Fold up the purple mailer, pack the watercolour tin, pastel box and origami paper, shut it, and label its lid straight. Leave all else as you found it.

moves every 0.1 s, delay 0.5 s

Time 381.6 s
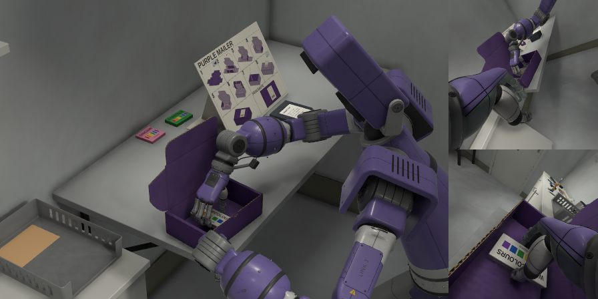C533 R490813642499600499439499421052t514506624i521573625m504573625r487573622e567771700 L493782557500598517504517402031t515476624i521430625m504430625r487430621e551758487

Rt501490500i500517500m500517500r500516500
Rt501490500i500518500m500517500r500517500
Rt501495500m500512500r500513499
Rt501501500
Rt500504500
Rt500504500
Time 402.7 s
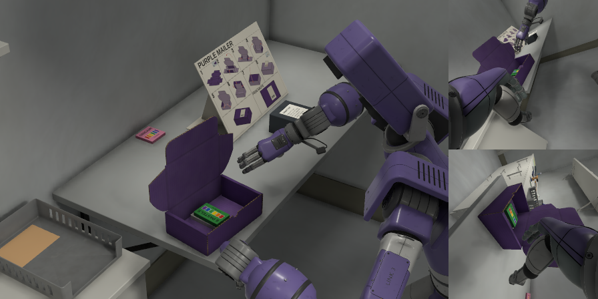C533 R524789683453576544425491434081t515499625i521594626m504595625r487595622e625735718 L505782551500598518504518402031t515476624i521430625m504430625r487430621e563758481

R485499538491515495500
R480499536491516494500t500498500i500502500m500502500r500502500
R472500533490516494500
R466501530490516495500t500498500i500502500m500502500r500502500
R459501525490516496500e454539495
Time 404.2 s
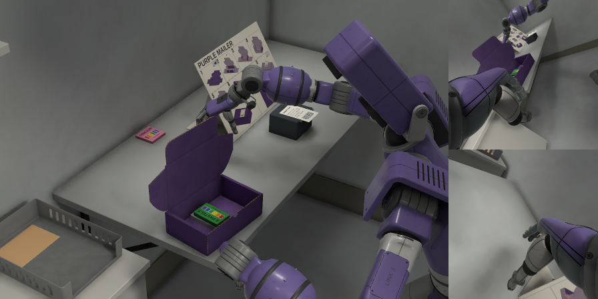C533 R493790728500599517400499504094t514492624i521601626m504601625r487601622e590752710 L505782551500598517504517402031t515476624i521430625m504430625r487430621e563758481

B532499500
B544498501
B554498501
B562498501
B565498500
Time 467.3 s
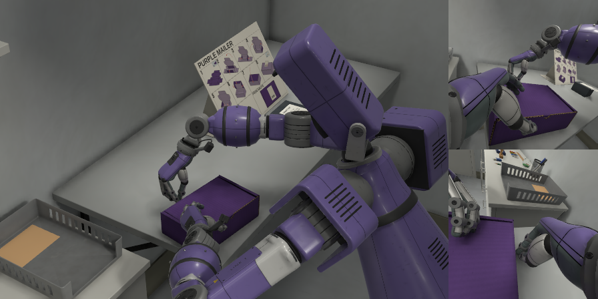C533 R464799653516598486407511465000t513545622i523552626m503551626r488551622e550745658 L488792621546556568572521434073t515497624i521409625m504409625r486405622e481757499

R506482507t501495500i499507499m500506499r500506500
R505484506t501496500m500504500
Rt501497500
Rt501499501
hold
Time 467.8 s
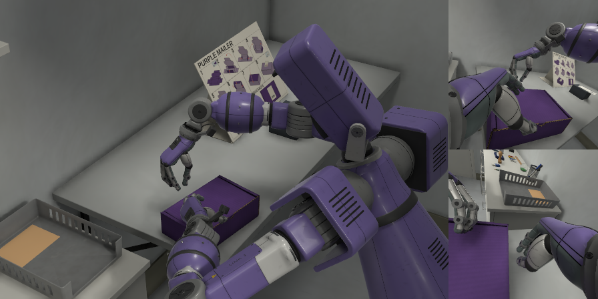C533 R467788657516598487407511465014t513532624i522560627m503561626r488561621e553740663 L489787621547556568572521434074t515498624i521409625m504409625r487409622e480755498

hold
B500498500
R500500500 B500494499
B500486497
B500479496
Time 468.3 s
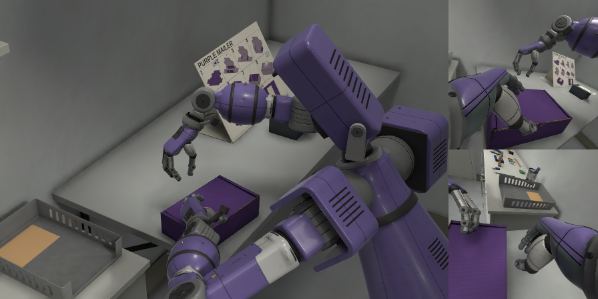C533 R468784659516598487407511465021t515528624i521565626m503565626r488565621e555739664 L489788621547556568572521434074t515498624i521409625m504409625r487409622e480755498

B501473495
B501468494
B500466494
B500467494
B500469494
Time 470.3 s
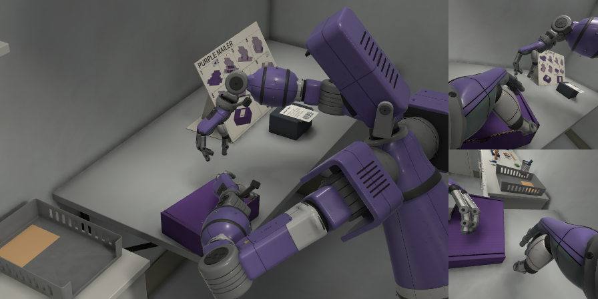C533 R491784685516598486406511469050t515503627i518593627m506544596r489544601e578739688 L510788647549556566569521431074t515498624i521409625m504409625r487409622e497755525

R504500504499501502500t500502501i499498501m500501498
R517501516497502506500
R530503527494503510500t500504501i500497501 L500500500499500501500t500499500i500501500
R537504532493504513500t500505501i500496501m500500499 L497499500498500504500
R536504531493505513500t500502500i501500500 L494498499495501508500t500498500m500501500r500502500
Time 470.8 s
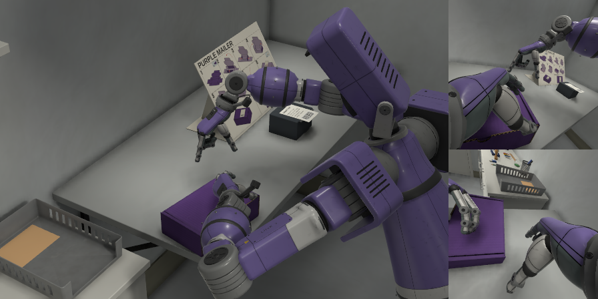C533 R491784685515598486406510469071t515488623i515606624m506543575r490540566e578739688 L510788647549556566569521431074t515498624i521409625m504409625r487409622e497755525

R536504531494505513500t500504501i500498500e553517517 L489498497492502511500t500493500i500503500m500502500
R536504530495506513500t500512503i500491502m500500498r500501498e552514513 L486497496490503514500t500497500m500503500
R536505530495507514500t500501500i499502499m500500501r499500500 L485497497489504515500t500494500i500504500r500502500
R535506529495507513500t501499499i500504498m500500501r500500501 L486497497488505514500t500500501i500501500m500501500r500500499
R536507531496507513500t500496498 L485497497487507514500t500501500i500501500m500502500r500503500
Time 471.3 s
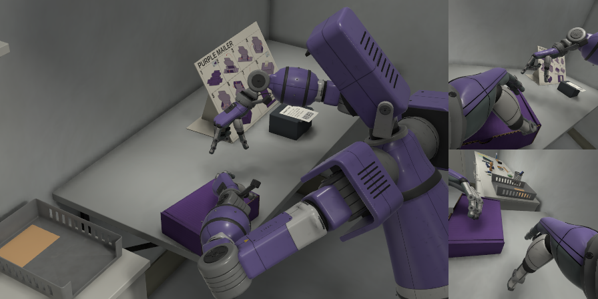C533 R506786699495597476404489475063t515493624i515598626m506543574r490540566e600747699 L508787647545563563567523429071t515496624i521410625m504410625r487410622e496753525

R537506530497508514500t500501499i500500498 L485497497487508513500t499500500i500502500m500503500r500503500
R537507530498509514500t500504499i500497498 L486497498488509511500t500495499i500503500m500501500
R538507531498510513500t500505500i500496498e540510492 L486498498488510511500t500501500i500501500r500501500
R538507531498510513500t500505500e536509491 L485498498488512510500t500497500i500503500m500502500r500502500
R538508532499511513500t500506500i500495500e533511489 L485498497488513509500t501490500i500507500m500505500r500504500
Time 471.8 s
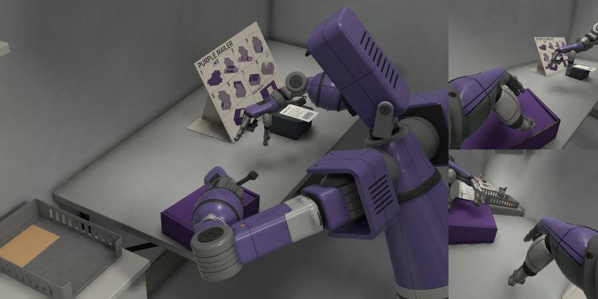C533 R524788715468590472407464489057t515497625i515594627m506543574r490540566e626756702 L500787644531584544554523419064t515492625i521414625m504413625r487412622e491741528

R538509531500511513500t500505500i500494500e529513487 L485498497489514508500t500498500i500502500m500503500r500503500
R537507531501511513500t500505500i500494500e523515485 L485498497490515507500t500496500i500503500m500502500r500503500
R537507531501512512500t500505500i500495500e517522481 L485499497491516506500t500502500i500499500m500502500
R536507531502512512500t500505500i500494500e511527479 L485499497492517505500t500499500i500501500m500503500r500503500
R536508530502513512500t500504500e506528479 L484499497493518505500t500497500i500502500m500501500
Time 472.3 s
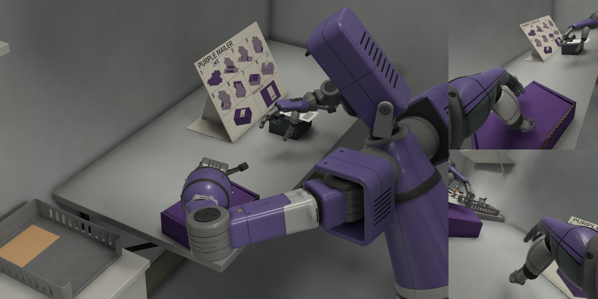C533 R544791731442579479419442507046t515505624i515588625m506543574r490540566e647762698 L492786642521596520533512406052t515485624i521420625m504417625r487417622e488734534

R534507529502513511500t500504500i500495500e501526481 L485499497494518505500t499500500i500501500r500501500
R532507527503513510500t500504500e496524482 L485498497496518504500t500498500i500501500m500501500r500502500
R530507526504512509500t500504500i500495500e494520485 L485499496497519503500t500491499i500505500m500504500r500503500
R527506524504512509500t500504500 L484499496498519503500t500499500i500502500m500503500
R522504521504511508500t500504500i500496500 L484500496499519503500t500496500i500503500r500503500
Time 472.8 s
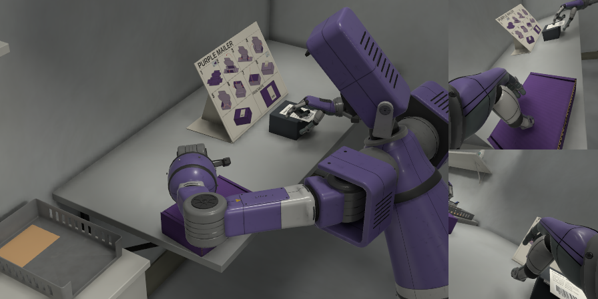C533 R562794748423564496437425520035t515511624i515579625m506543574r490540566e655773688 L483786640514599500503500400049t515484624i521421625m504420625r487420622e486731542

R516503514503509506500t500504500 L485499496501519502500t500502500i500501500r500501500
R510502509502506504500t500504500 L485499495502519502500r500503500
R505501505t500505499i500495499 L485499495504519502500t500494499i500504500m500502500
R501500502t501512498i501487498m500500497r500500497 L484500494504519502500t500498500i500503500m500503500r500503500
Rt500501500i499500500m501500500r499500500 L484500494505518503500m500505500
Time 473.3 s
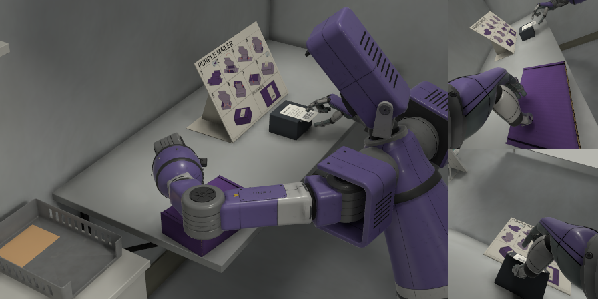C533 R576795760416552516453416526027t515517624i515574625m506543574r490540566e653782681 L476785638508599493472496404042t515480624i521424625m504423625r488423622e485732549

Rm500500501r500500501 L486499495506516503500t500498500i500502500m500501500
Ri499507501 L493500497503509501500t500502500i501500500
Lt500501500i500499500m500501500
Li500499500
hold
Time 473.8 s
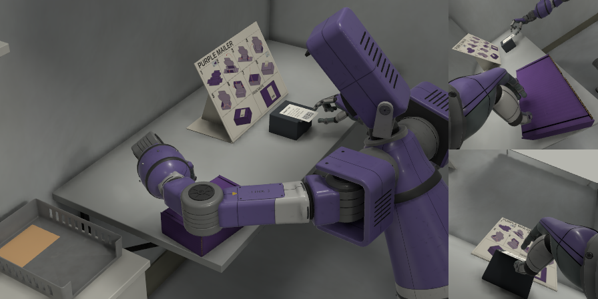C533 R579796763415548521458413527015t515525623i515567625m507543573r490540565e651783680 L466785635502600500439501421036t515478624i521428625m504427625r488427622e485735555

hold
R492500505
R485500509t500501500i500499500
R483500510t500500501i500500501
R486501507t500502500i500498500
Rt500504499i500496499r500500499
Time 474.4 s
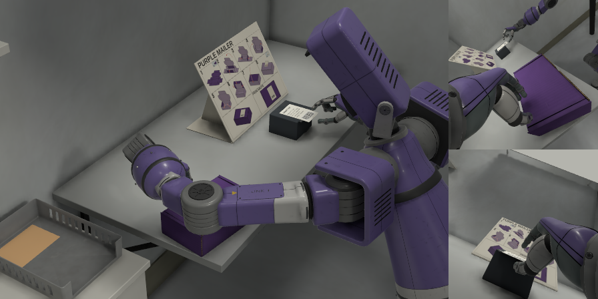C533 R578796763415548521458414527021t515522624i515572625m506543574r490540566e651783680 L465785634501600501435502424036t515478624i521428625m504428625r488427622e485735556

R499502500t501509498i501491498m500500497r500500497
R502502499t500504500i500496500m500501500r499500500
R502502499t500501500m500501500r499500500
R503502498t499497501i499502501m500500502r500500501
R503502498t500502501i500496500
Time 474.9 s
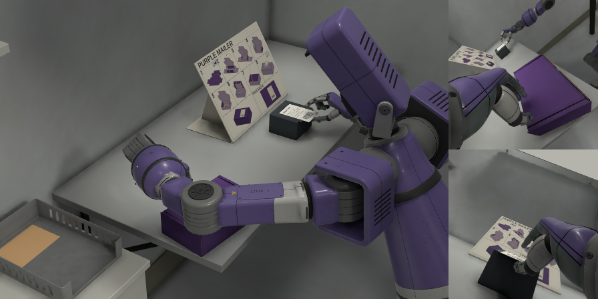C533 R572796767415548521458413527019t515523624i515571626m506543574r490540566e644782684 L465785634501600501435502424036t515478624i521428625m504428625r488427622e485735556

R503502498
R502502499t500505500i500495500
R502502499t500505500i500496500
R502501499t499505500i500495500
R502501499t499500500i500499500
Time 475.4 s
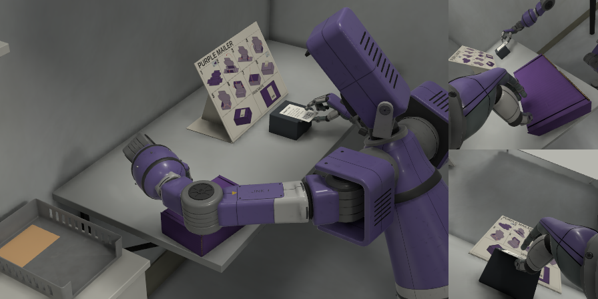C533 R573797766415548521458414527013t515527624i515566625m506543574r490540566e645783683 L465785634501600501435502424036t515478624i521428625m504428625r488427622e485735556

Rt500505499i501495499m500500499
Rt500502500i500499500m500501500
Rt501504499i501496499m500500499
Rt500501500i500500501m500500501
Rt500504500i500497500
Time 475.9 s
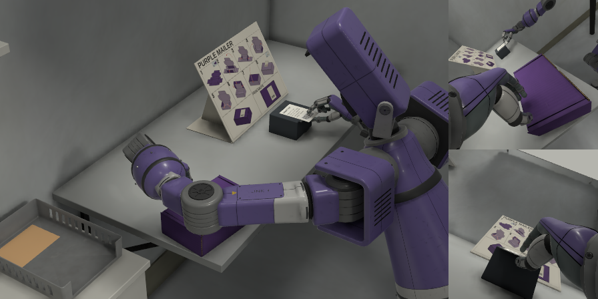C533 R574798765415548521458414527003t515534625i516559625m506543574r490540566e646783683 L465785634501600501435502424036t515478624i521428625m504428625r488427622e485735556

Ri500497501
Rt500504500i501495500
Ri500498500
Rt500503499i500495498m500500499
Rt500508497i501491496m500500497r500500498
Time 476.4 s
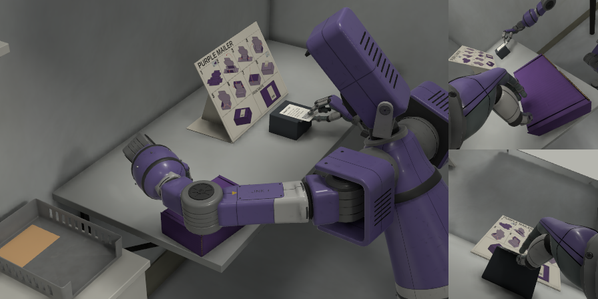C533 R574798765415548521458414527000t515537624i516556626m506544574r490540566e646783683 L465785634501600501435502424036t515478624i521428625m504428625r488427622e485735556

R499499500t501511496i502487495r500500497
R499494500i502488495m500500497
R498487501m500500497r500500497
R498482501m500500497r500500497
R498479501m500500497
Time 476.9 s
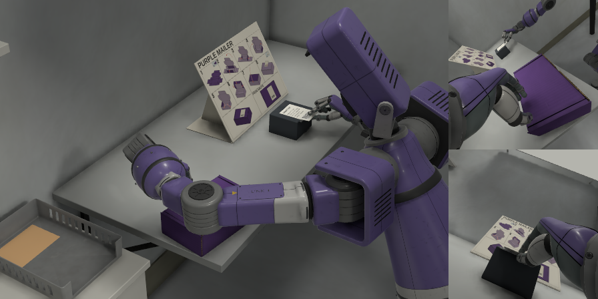C533 R574798765415548521458413527000t515540624i516554626m506544574r490540565e646783683 L465785634501600501435502424036t515478624i521428625m504428625r488427622e485735556

R498476501m500500497r500501497
R497473502m500500497
R496471502m500500497r500501497
R496470503e508488507
R497470503m500500497r500501498e509487508
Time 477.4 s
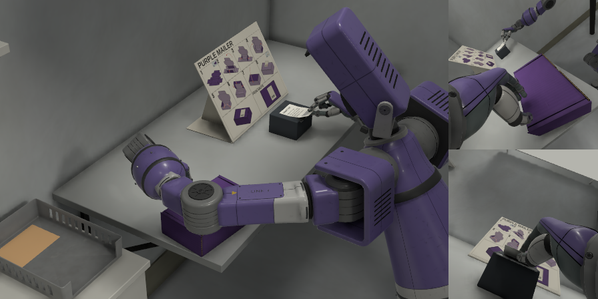C533 R573792766415548521457414527000t515541624i517552625m506544569r490540561e648782683 L465785634501600501435502424036t515478624i521428625m504428625r488427622e485735556

R497473502
R498482501
hold
hold
hold
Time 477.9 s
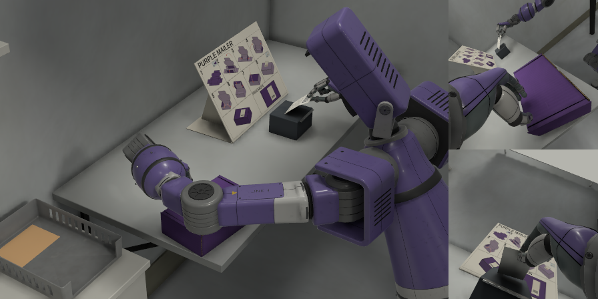C533 R572778767415549521457414527000t515541624i517552625m506544565r490542557e652777686 L465784634501600501435502424036t515478624i521428625m504428625r488427622e485735556

R489498483497495496500
R477495465493490492500
R471493456491488489500e520476507
R471495455491488488500t502509497i502490497m500501500r500501500e517471511
R471497456492489487500
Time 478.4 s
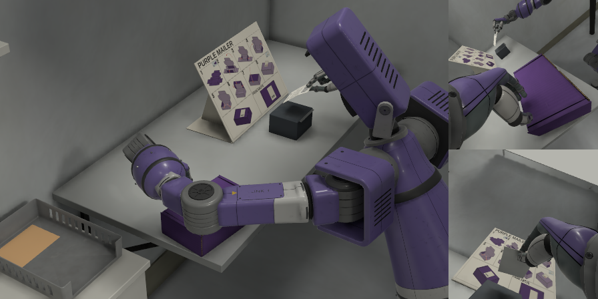C533 R571772767415548521457414527000t515541624i517552625m506544563r490542556e653775687 L465785634501600501435502424036t515478624i521428625m504428625r488427622e485735556

R470498456493490486500
R470496456494492485500
R469496455494493484500
R470496456495495484500
R469495456496497483500
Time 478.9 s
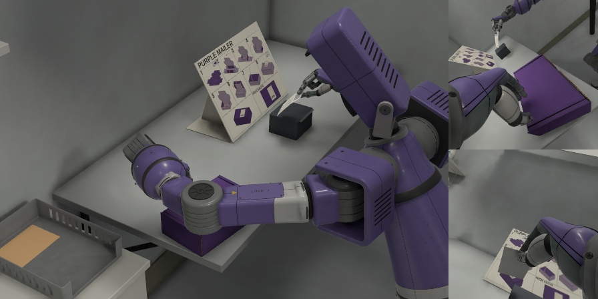C533 R559770748423563500439426528000t515541624i517552625m506544563r490543556e661764691 L465785634501600501435502424036t515478624i521428625m504428625r488427622e485736556

R468494454498500483500
R468493455501503484500 L499500500
R468492455503506485500
R468492455505509487500
R468492454507512492500
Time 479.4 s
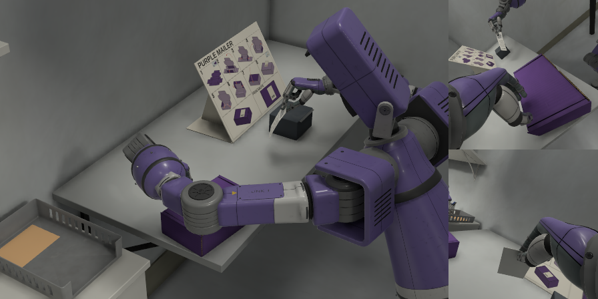C533 R542769722447583483416452526000t516541624i517552625m506545563r490543556e656751699 L466785634501600501435502424036t515478624i521428625m504428625r488427622e485735556

R469492455508514497500
R470493456508514501500
R470493455508514505500e443511491
R470495454507514509500e444513486
R470496454505512512500e446517480 Le501496500
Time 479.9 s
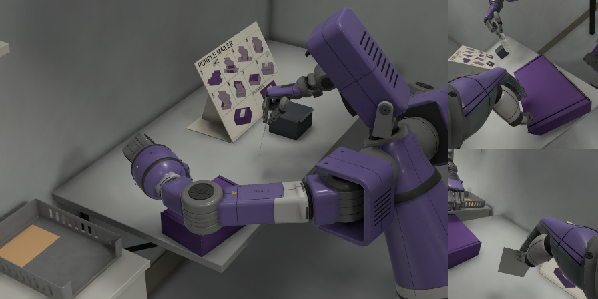C533 R528767701467594491410471533000t516541624i517552625m506545563r490543556e635751704 L465785634501600501435502424036t515478624i521428625m504428625r488427622e485735556

R471500454504510514500e451521474
R471503454503509515500e455522470
R472507455502508516500e462522468
R474511458501506516500e469523467
R476515461500504515500e476523467
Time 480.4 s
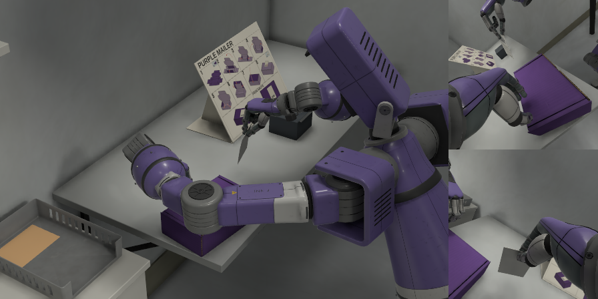C533 R510763676458590514425458551000t516541624i517552625m506545563r490543556e606758698 L465785634502600501435502424036t515478624i521428625m504428625r488427622e485735556

R480517466500503513500e482520470
R488511478500502509500
R496504492
hold
R500500501
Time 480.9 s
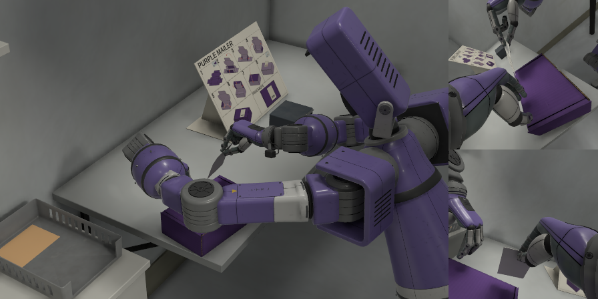C533 R495767653438575522447439558000t516541624i517552625m506545563r490543556e587770682 L465785634501600501435502424036t515478624i521428625m504428625r488427622e485735556

Rt503510496i501491496
hold
R502504499501500503500
R504512497504501508500
R506518496507502512500
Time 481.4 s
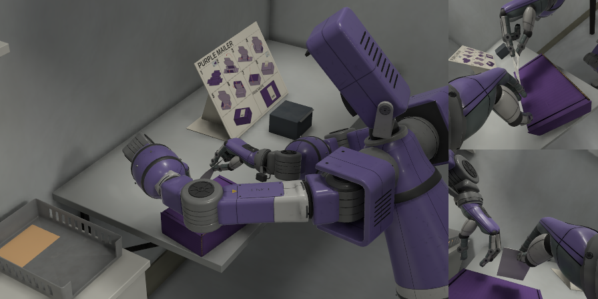C533 R491769648433570524453435559000t516541624i517552625m506545563r490543556e584773676 L465784634501600501435502424036t515478624i521428625m504428625r488427622e485734556

R507520495508502513500e510514495
R506518496506502511500e508511496
R504516497503501507500
R504514497
R505514495
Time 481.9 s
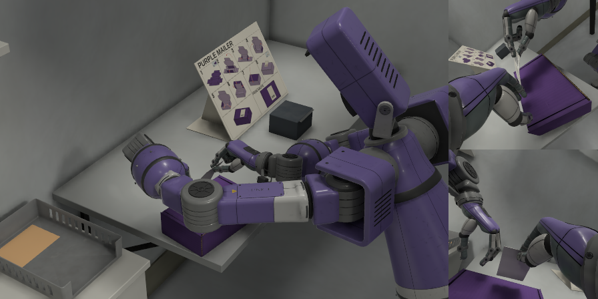C533 R492773647426562528460427556000t516542623i517552625m506545563r490543556e587777675 L465785634501600501435502424036t515478624i521428625m504428625r488427622e485734556

R507515494
R507515493
R507516493e504505496
R507516494e503505496
R506517495e504506496
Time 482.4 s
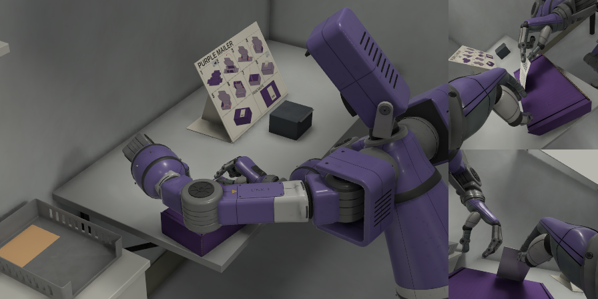C533 R495780645421551533470420552000t516542623i517552625m506545563r490543556e591782673 L465785634501600501435502424036t515478624i521428625m504428625r488427622e485734556

R504518496e504506496
R502514497
R501507499
hold
hold
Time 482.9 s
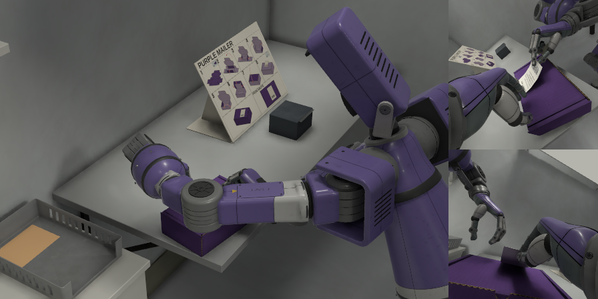C533 R498789642421552533470420552000t516542623i517552625m506545563r490543556e593785671 L465785634501600501435502424036t515478624i521428625m504428625r488427622e485734556

hold
hold
hold
R501499500
hold
